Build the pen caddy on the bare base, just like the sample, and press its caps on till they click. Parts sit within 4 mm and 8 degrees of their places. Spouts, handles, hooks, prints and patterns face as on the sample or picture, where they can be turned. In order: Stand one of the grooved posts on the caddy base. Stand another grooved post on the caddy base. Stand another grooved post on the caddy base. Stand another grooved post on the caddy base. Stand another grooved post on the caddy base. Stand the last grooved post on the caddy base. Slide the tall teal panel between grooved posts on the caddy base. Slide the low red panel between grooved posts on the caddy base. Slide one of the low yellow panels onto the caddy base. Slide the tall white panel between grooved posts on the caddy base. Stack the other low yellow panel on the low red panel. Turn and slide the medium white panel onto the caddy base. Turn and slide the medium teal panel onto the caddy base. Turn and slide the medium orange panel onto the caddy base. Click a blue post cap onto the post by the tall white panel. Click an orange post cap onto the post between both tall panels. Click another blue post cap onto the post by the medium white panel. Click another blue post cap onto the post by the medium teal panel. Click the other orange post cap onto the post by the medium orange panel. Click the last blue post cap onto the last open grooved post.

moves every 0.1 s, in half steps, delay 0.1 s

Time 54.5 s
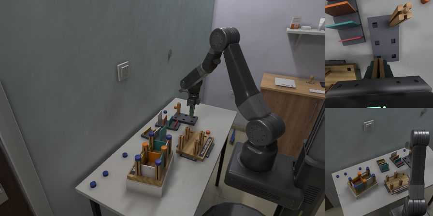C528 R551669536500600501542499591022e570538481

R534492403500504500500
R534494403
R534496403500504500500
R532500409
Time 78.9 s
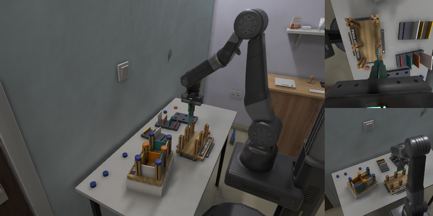C528 R541646495500600500412500547003e581520446

hold
R501510497
R501522497
R500536500
R500546500
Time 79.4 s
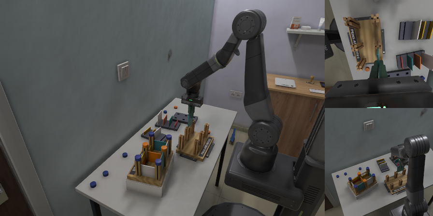C528 R542650495500600500412500547003e578521449

R502552499
R502552499
R501546497
R499538498
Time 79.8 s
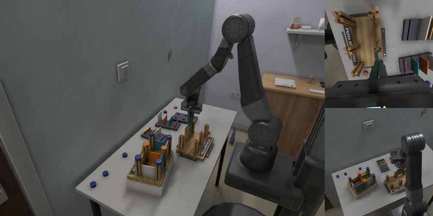C528 R542662495500600500412500547003e570526454

R500528500
R502516499
R502506499
hold
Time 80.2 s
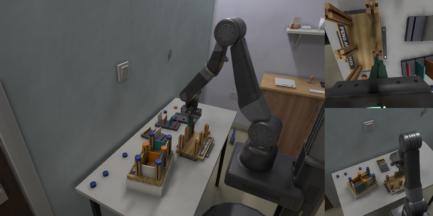C528 R541667495500600500412500547003e567528457

hold
R501500497500500500517
hold
hold
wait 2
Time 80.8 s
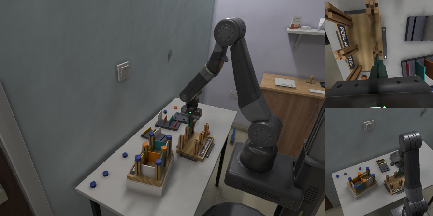C528 R541667495500600500412500547011e567528457

hold
R500492500
R500480500
R501462502
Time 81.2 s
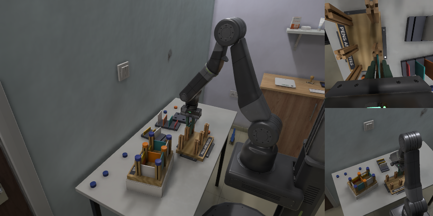C528 R541665495500600500412500547020e568527456

R498446505
R489446518500496500500
R480462539500494500500
R466484560500492500500
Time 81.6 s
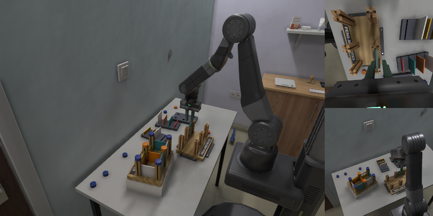C528 R540656498500600500411500545020e573524453

R457506576500490500500
R453524584500490500500
R453532584500490500500
R460534573501490502500
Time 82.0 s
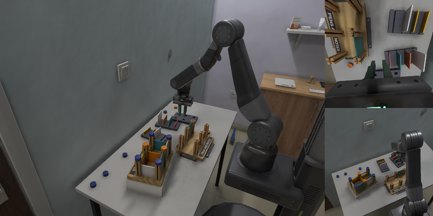C528 R530658515500600500408500539020e567530462

R469536557501492502500
R481532536502494499500
R489528517
R497518503
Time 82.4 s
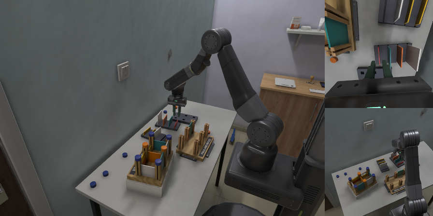C528 R523667527501600500406501533020e558540473

R500508500501500502500
R501502497
hold
hold
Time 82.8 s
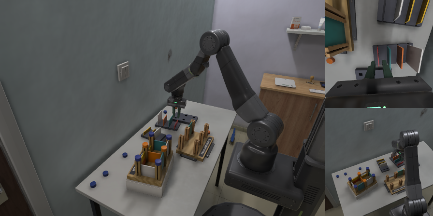C528 R523668527500600500406500533020e557541474

hold
R501508497
R503518497
R503532497500502500500
R504542499
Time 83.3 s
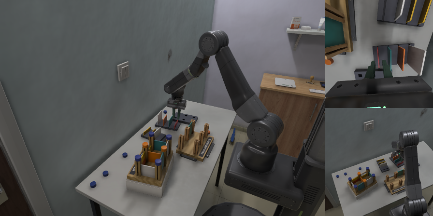C528 R524672527500600500406500534020e556543475

R504542499
R503532497
R501522497
R499514498
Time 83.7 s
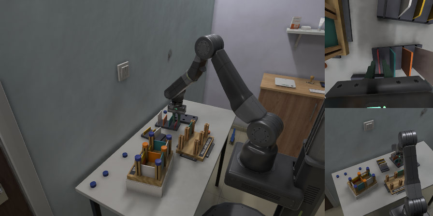C528 R524680527500600500406500534020e552547478

R499508498
hold
R502498499
hold
R501498497500500500495
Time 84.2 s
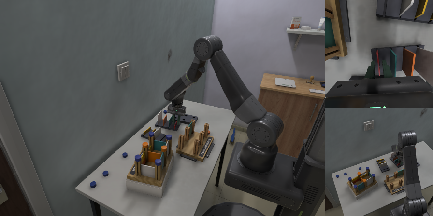C528 R524681527500600500406500534020e552548479

R501498497
hold
hold
R502498499500500500495
hold
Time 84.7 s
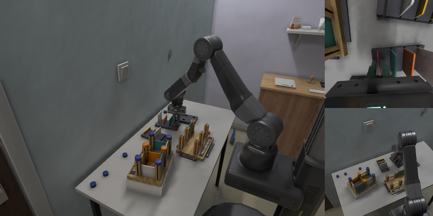C528 R524681527500600500406500534009e552548479

R501498497500500500497
hold
R499496498500500500497
R500488500
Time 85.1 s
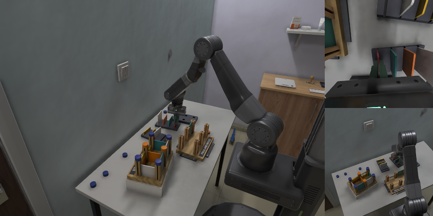C528 R524681527500600500406500534003e552548479

R501476497
R501462497503500501505
R502450495
R509432490500502500500
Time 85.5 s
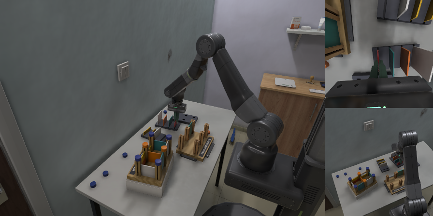C528 R524673526500600501406499534002e555543476

R515418482500506500500
R529416467500506500500
R541424452499506498500
R552438442499506498500
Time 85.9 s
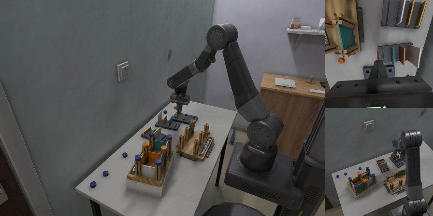C528 R529658521500600501407499538003e563534468

R561454432500506500500
R567472426498506501500
R569484423498506501500
R566490422499506498500
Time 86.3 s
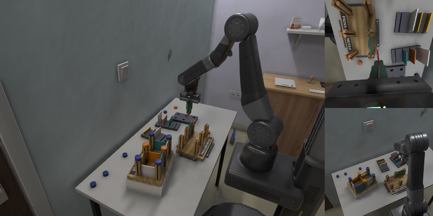C528 R542649506499600500409499542003e576523455

R566494422499506498500
R562498430500506500500
R555504439500504500500
R539512455
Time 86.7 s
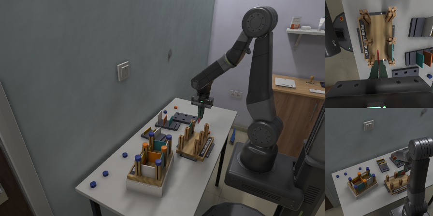C528 R557649489500600501411499546003e590517442

R526520472500502500500
R513522487
R503518497
R500510500
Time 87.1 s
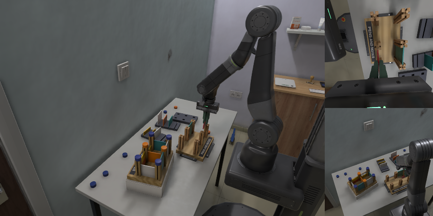C528 R561653485500600501412499547003e589517442

hold
hold
R499500498
hold
hold
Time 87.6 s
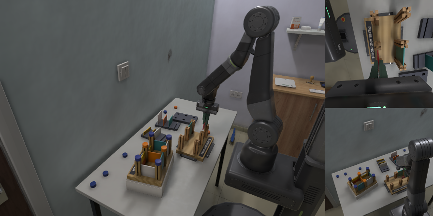C528 R561654485500600501412499547003e588517443

hold
R502504499
R500508500
R500510500
R500508500
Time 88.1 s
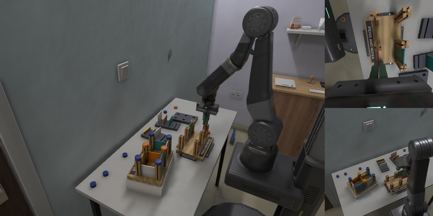C528 R561655485500600501412499547003e587518444

R502508499
R502508499
hold
hold
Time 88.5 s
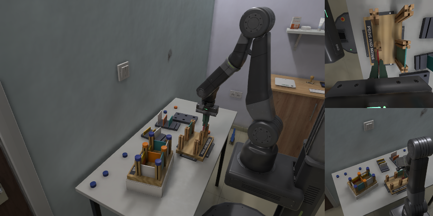C528 R561657485500600501412500547003e586518445

hold
R499510498
R499522498
R500536500
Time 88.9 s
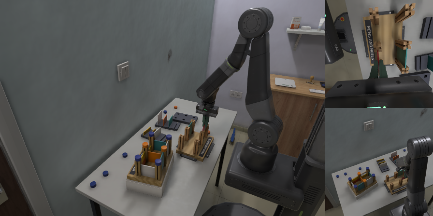C528 R561659485500600501412499547003e583519447

R500546500
R502552499
R501552497
R499548498
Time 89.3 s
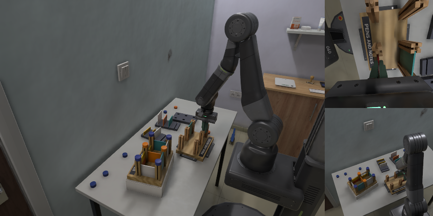C528 R561670485500600500412500547003e573525455

R500540500500500500500
R500528500
R502516499
R502506499
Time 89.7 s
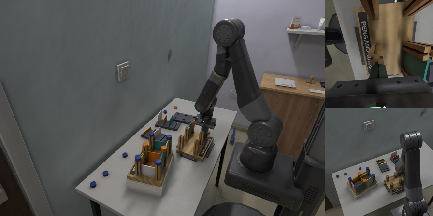C528 R561677485500600500412500547003e566529460

hold
hold
R499500498500500500517
R499498498
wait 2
R502498499
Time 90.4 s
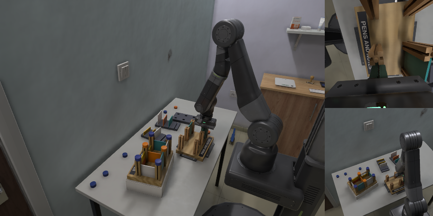C528 R561677485500600500412500547004e566529460

R502496499
R502486499
R500472500
R496448499
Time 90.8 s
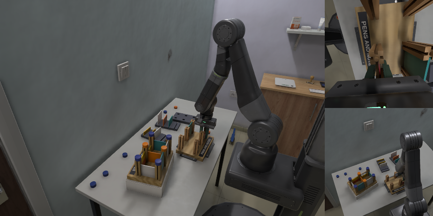C528 R561675485500600500412500547020e569527458

R490428501
R474420505500502500500
R455424509
R431442513
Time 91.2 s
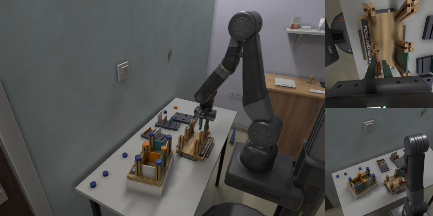C528 R558662486500600500412499548020e579521449

R413464517500502500500
R403486521
R402504521500502500500
R402514521500502500500
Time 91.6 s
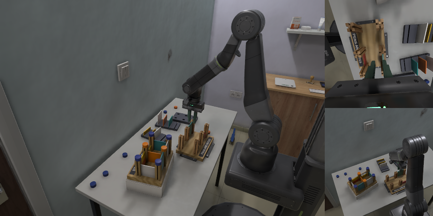C528 R537653490500600500413500549020e573522448

R402516521500502500500
R402516521
R402518521501502502500
R402518521
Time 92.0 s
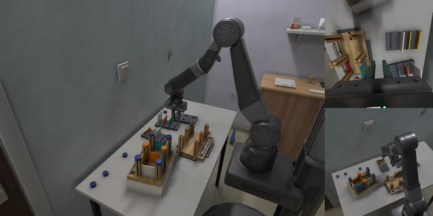C528 R518656494501600500413501550020e562528452

R403520521501502502500
R409522519
R419524515499502503500
R439524513
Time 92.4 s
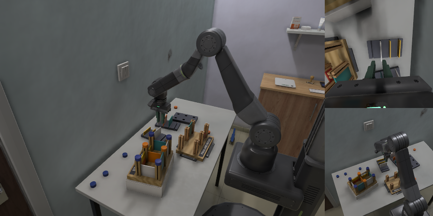C528 R494662500500600500414500551020e545541457

R459524510500502500500
R479522505
R494518500
R500508500501500502500
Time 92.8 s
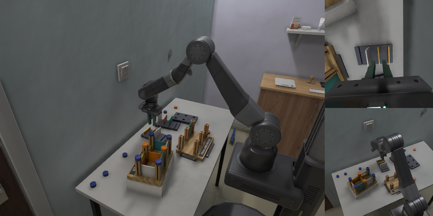C528 R486667501501600500415501552020e540546458

R502502499
hold
hold
hold
R504508499
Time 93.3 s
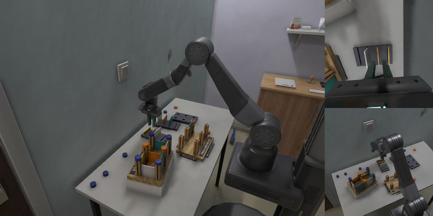C528 R485668502500600500415500552020e539547458

R504518499
R503532497
R503542497
R501540497
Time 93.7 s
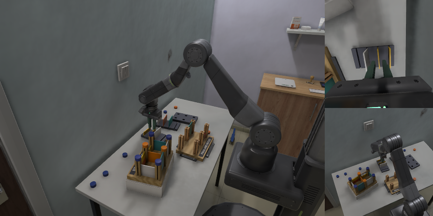C528 R486673501500600500415500552020e538549459

R502532499
R502522499
R502516499
hold
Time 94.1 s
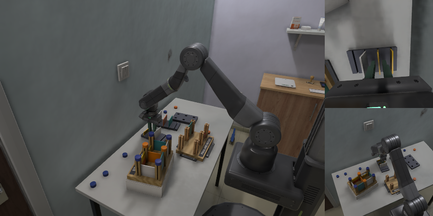C528 R486680501500600500415500552020e534553461

R500500500
hold
hold
R502498499500502500495
hold
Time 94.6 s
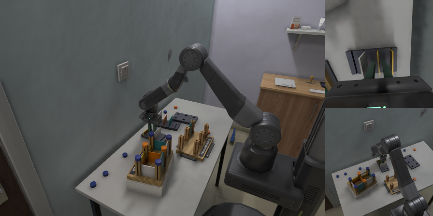C528 R486681501500600500415500553020e534554461

hold
hold
R502498499500500500495
hold
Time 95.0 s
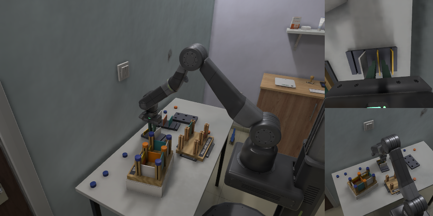C528 R486681501500600500415500553009e534554461

R502500499500500500497
hold
R502498499500500500497
R502488499
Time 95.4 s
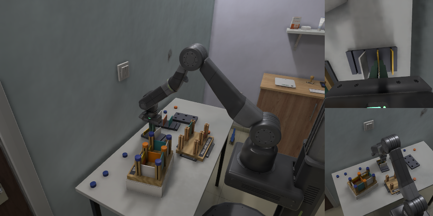C528 R486681501500600500415500553003e534554461

R502474499
R501458497501498502505
R505446496
R516428490
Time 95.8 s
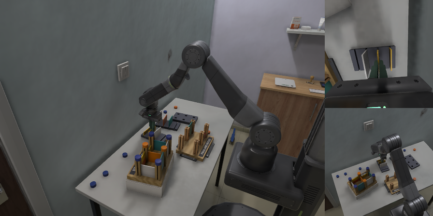C528 R486673501499600500415499552002e538549459

R532418483
R552420472499498498500
R568432464
R580450457500498500500
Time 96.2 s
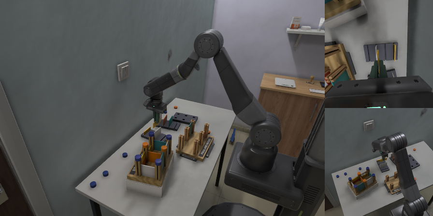C528 R496656495500600500414500551003e551535453

R589466452500496500500
R592478449
R594484448499498498500
R594488448499498498500
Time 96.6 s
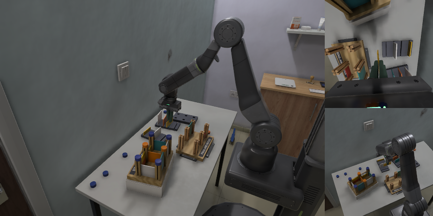C528 R516650484500600500413500550003e567525445

R594488448500498500500
R594490448500498500500
R592492449
R587496453499496498500
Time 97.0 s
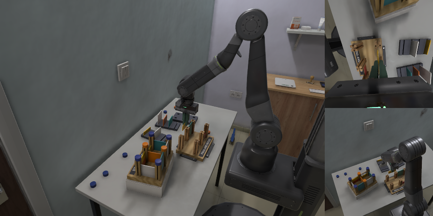C528 R537649473500600501413499548003e583518437

R579502458
R557510470
R535518479
R518522490
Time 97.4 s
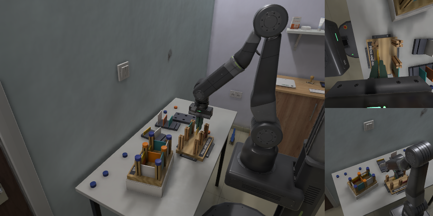C528 R549650466500600500412500547003e590516433

R505520496
R500512500
hold
hold
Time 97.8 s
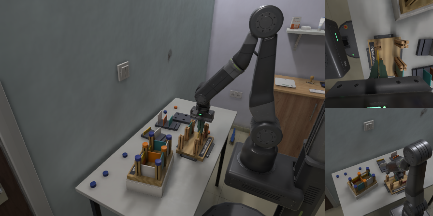C528 R551654466500600500412500547003e588516434

hold
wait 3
R500504500
R498508501
R499508498
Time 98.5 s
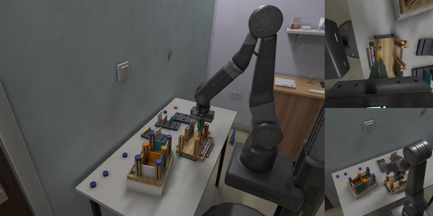C528 R550654466500600500412500547003e586517435

R499508498
R502508499
R501508502
R500506500
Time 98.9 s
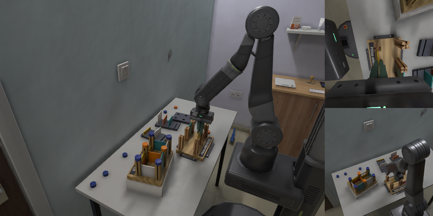C528 R550656466500600500412500547003e584517435

hold
hold
R502510499
R502522499
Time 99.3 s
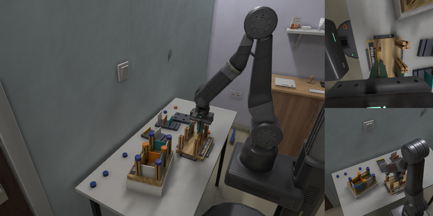C528 R550657466500600500412500547003e583518436

R500536500
R500546500
R500552500
R500552500
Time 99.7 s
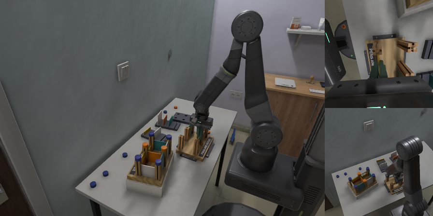C528 R550666466500600500412500547003e575520439

R500548500
R502540499
R502528499
R502516499
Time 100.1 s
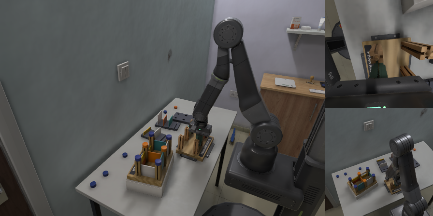C528 R550676466500600500412500547003e560528444

R500506500
hold
hold
hold
R502500499500500500517
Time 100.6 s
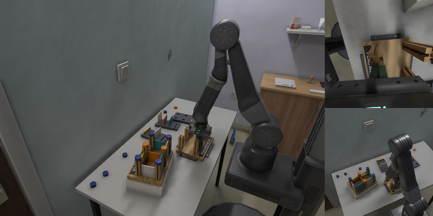C528 R550677466500600500412500547003e559529445

hold
hold
hold
R500498500
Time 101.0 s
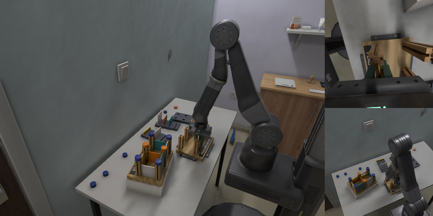C528 R550677466500600500412500547020e559529445

R500488500
R500472500
R501448502
R496426508500498500500
